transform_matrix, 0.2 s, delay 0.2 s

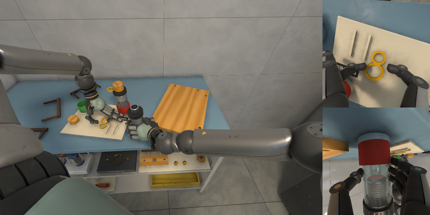R 451 358 876, 35 84 -41, -92 38 0, 54, tips 0 -37 144, 23 39 146, 0 35 147, -23 33 146. L 402 548 824, -10 -22 -97, -58 81 -12, 43, tips 0 33 129, 23 -99 132, 0 -28 130, -23 -99 132. Base. Camera 127 45 1384, 64 36 -68, 49 -87 0
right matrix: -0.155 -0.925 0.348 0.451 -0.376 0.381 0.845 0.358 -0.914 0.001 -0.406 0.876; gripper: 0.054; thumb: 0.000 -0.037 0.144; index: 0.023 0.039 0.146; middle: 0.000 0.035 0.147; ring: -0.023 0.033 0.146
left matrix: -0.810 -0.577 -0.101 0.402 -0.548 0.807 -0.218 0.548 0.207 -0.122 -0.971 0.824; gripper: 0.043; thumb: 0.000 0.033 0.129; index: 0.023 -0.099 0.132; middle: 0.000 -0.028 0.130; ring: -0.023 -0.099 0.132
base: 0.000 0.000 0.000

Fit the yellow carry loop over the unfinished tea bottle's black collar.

right matrix: -0.154 -0.925 0.348 0.451 -0.374 0.381 0.846 0.358 -0.915 0.000 -0.404 0.876; gripper: 0.040; thumb: 0.000 -0.005 0.135; index: 0.023 0.024 0.144; middle: 0.000 0.014 0.141; ring: -0.023 0.013 0.141
left matrix: -0.810 -0.578 -0.100 0.401 -0.549 0.807 -0.219 0.549 0.207 -0.122 -0.971 0.816; gripper: 0.042; thumb: 0.000 0.031 0.129; index: 0.023 -0.104 0.129; middle: 0.000 -0.029 0.131; ring: -0.023 -0.101 0.131
